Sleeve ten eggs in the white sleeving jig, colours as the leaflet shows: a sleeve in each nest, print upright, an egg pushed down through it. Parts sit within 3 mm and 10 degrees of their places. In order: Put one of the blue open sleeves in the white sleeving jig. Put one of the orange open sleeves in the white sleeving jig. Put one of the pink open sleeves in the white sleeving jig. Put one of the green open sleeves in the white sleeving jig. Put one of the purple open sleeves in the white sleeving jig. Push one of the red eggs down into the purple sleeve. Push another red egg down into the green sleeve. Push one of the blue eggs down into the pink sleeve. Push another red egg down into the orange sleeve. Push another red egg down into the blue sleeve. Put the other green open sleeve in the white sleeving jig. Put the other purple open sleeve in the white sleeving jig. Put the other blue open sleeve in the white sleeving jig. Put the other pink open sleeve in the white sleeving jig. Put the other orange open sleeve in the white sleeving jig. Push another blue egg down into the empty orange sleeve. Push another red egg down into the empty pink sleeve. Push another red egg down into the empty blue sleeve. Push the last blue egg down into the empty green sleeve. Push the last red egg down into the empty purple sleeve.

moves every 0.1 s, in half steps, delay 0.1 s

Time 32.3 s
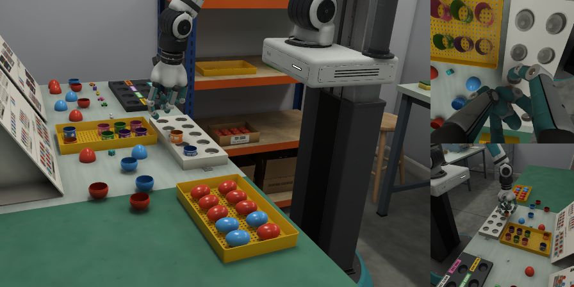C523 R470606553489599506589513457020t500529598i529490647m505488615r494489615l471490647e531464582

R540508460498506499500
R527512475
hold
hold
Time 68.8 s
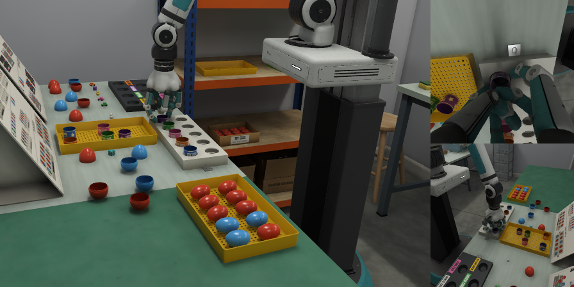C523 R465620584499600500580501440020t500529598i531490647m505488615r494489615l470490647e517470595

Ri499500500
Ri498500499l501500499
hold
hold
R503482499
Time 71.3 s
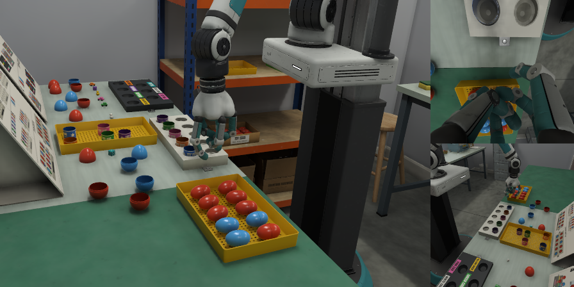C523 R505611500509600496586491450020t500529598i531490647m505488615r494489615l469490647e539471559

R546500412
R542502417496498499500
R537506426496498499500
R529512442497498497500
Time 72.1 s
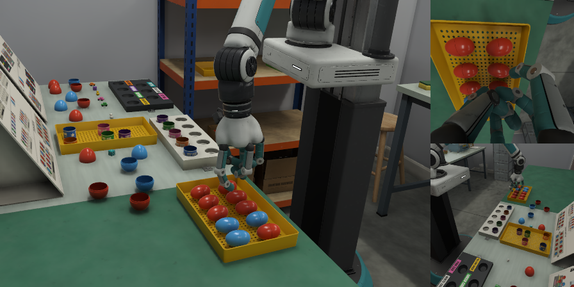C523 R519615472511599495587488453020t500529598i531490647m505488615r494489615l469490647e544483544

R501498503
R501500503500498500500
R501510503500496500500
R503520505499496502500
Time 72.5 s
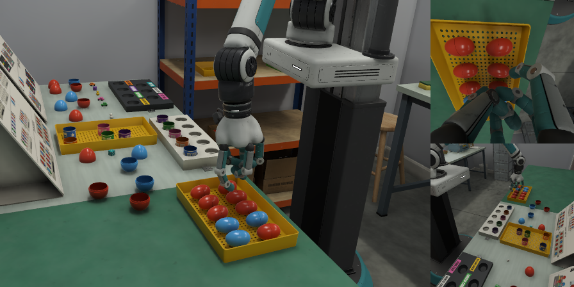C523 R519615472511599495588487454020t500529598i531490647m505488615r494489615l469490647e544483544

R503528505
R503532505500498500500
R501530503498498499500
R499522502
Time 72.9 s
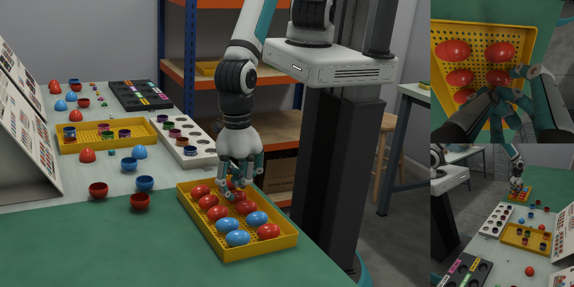C523 R519622473511599495589488455020t500529598i531490647m505488615r494489615l469490646e543486542

R501512503
R501506503
hold
hold
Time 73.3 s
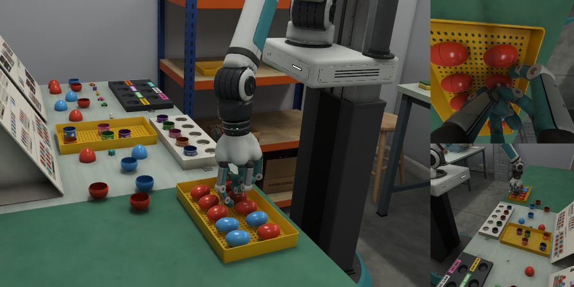C523 R519625473511599494589487456020t500529598i531490647m505488615r494489615l469490646e542488540

hold
Ri491503501l508503501
hold
Ri491503500l509503500
Ri493502499l507502499
Ri492502498l509503498
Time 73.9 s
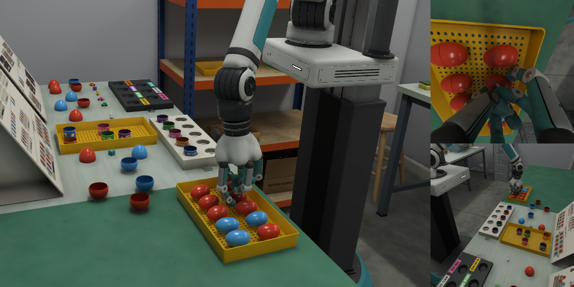C523 R519625473511599494589487456020t500529598i524493648m505488615r494489615l475492648e542488540

Ri488502496l513504496
Ri485503494l514504496
Ri482502492l516503494
Ri481501491l518502491
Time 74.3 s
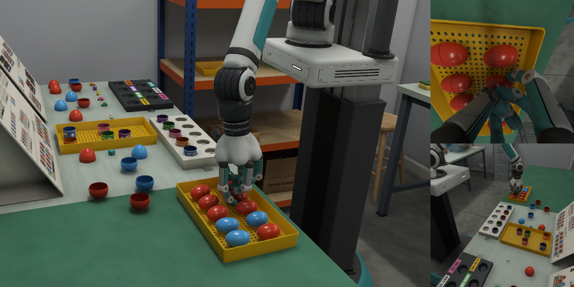C523 R519625473511599494589487456020t500529598i523494648m505488615r494489615l477494649e542488540

Ri481499491l518501492
hold
hold
R499480502
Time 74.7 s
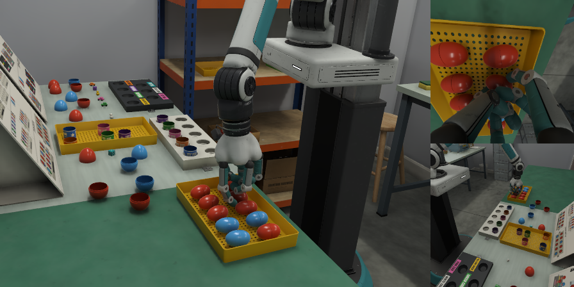C523 R519625473511599494589487456020t500529598i522495648m505488615r494489615l477494649e542488540

R499462504
R496446513504502501500
R488444530508504502500
R474456555511508506500
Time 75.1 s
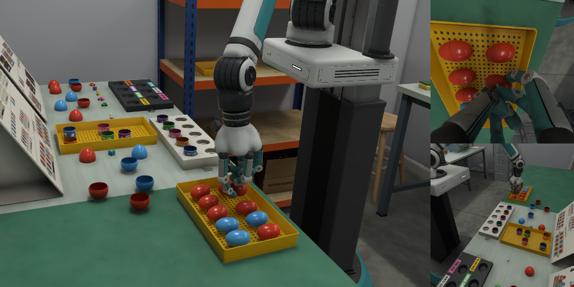C523 R518618474511599495589488455020t500529598i522494648m505488615r494489615l477493649e543484543

R462472578515512507500
R456484591518516508500
R457492593522516509500
R457496593523518512500
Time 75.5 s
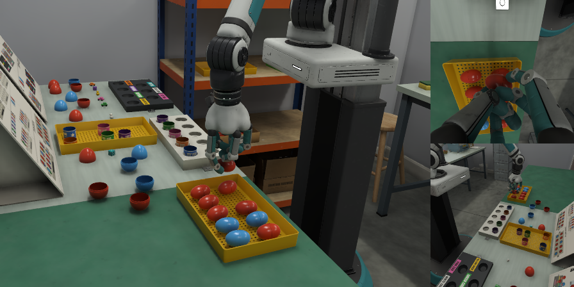C523 R510611489506600504585497447020t500529598i522494648m505488615r494489615l477493649e542477550

R455498593523518514500
R455500593523518514500
R455500593525518514500
R455498593524520516500
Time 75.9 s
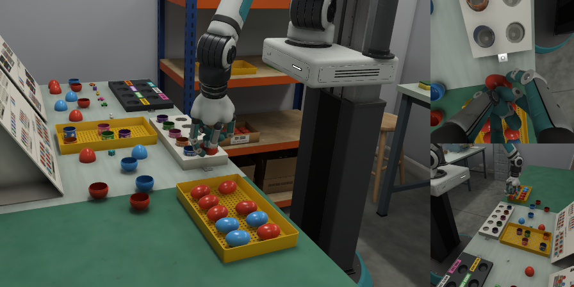C523 R500611509499598520576514437020t500529598i522494648m505488615r494489615l477493649e539475555

R455498593524520518500
R455500593523518520500
R455500593525518521500
R457500593523518520500
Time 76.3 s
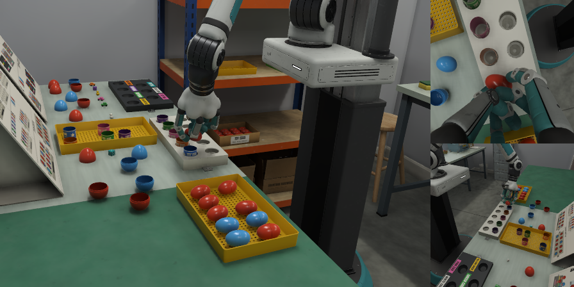C523 R490611530491592537564534431020t500529598i522494648m505488615r494489615l477493649e536474558

R456500591522516522500
R456502589520516521500
R460502586518514521500
R461502582517512518500
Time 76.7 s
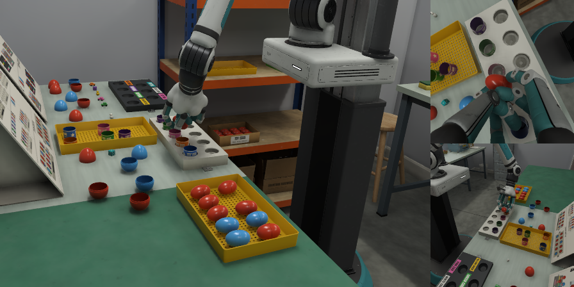C523 R480611550484583553548553430020t500529598i522494648m505488615r494489615l477493649e531476560

R465502577515510518500
R469502570513510517500
R471502564512508514500
R473504556509506511500
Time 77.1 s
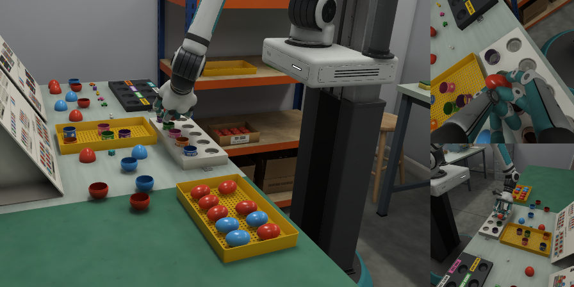C523 R472611566479575563534566433020t500529598i522494648m505488615r494489615l477493649e525478563

R474504553507506511500
R479504546508504509500
R483508541506504508500
R487510534504504508500
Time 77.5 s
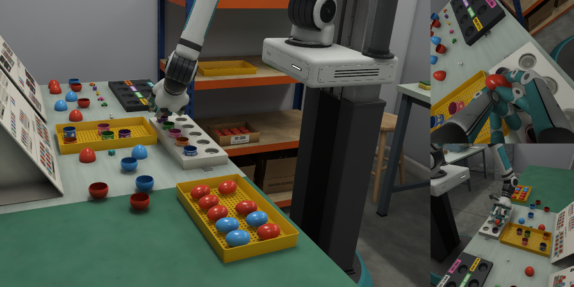C523 R466612578477569569526572436020t500529598i522494648m505488615r494489615l477493649e520480565

R489512526504502506500
R494514517
R498514508
R499508504
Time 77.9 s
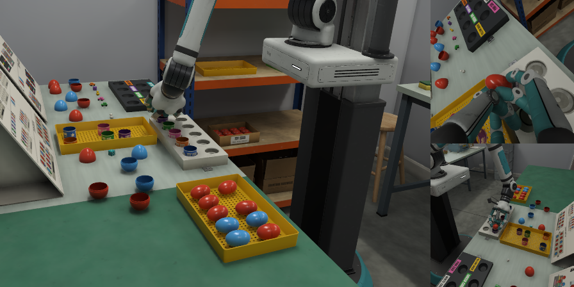C523 R464615583475566571522575438020t500529598i522494648m505488615r494489615l477493649e517484566

R501502503
hold
hold
Ri509497500l493498500
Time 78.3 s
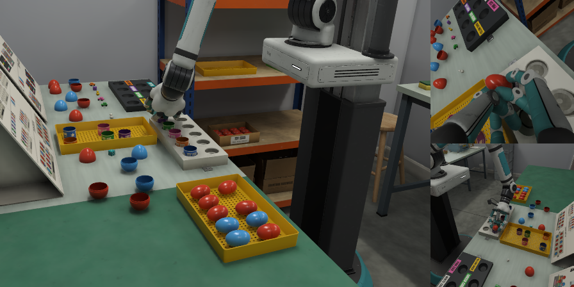C523 R463617583475566571522575438020t500529598i522494648m505488615r494489615l477493649e516484566

Ri508497499l491497500
Ri508497499l492497499
Ri509497500l493497500
Ri504498500l498499499
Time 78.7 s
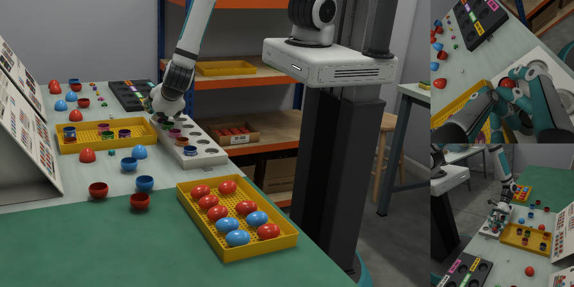C523 R463617583475566571522575438020t500529598i529491647m505488615r494489615l469491649e516484566

Ri501499500l500500499
hold
Rl501500499
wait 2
R504484495499500497500
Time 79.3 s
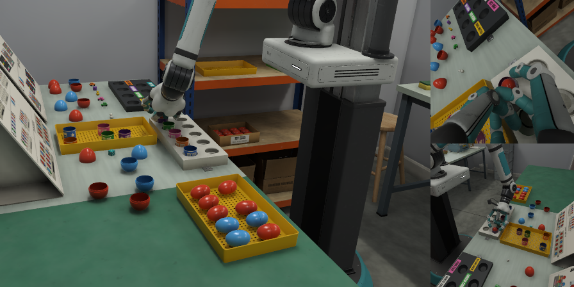C523 R463617583475566571522575438020t500529598i531490647m505488615r494489615l469490647e516484566

R509470484497498495500
R521470463495496490500
R531476443492494485500
R539482424490490480500
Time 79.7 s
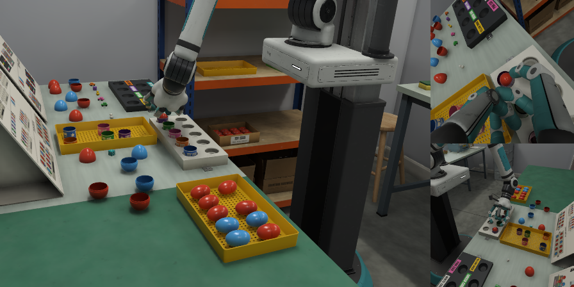C523 R466612577477569569528572437020t500529598i531490647m505488615r494489615l469490647e520481566

R544488416487488477500
R544492411485488474500
R546496412483486474500
R546498412481484473500
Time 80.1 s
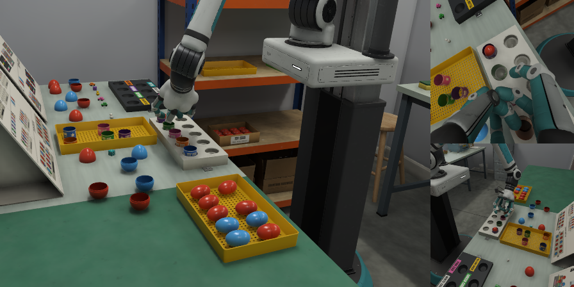C523 R476610558484578560546560434020t500529598i531490647m505488615r494489615l469490647e527477562

R546498412482484471500
R543498413480484470500
R542498417480484472500
R541496419479482474500
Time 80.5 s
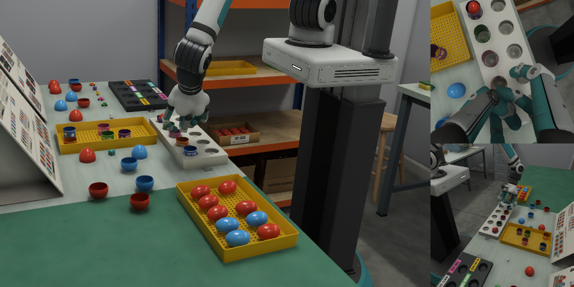C523 R486610538495588547564539434020t500529598i531490647m505488615r494489615l469490647e532477558

R541498419478482476500
R541498419476482476500
R541498419476482476500
R541498419476482477500
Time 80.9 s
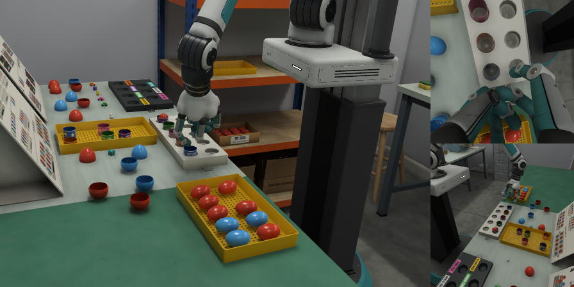C523 R495610519505594533578517440020t500529598i531490647m505488615r494489615l469490647e534477555

R541500419476480477500
R542500417475480479500
R542500415473480481500
R545498414473480481500
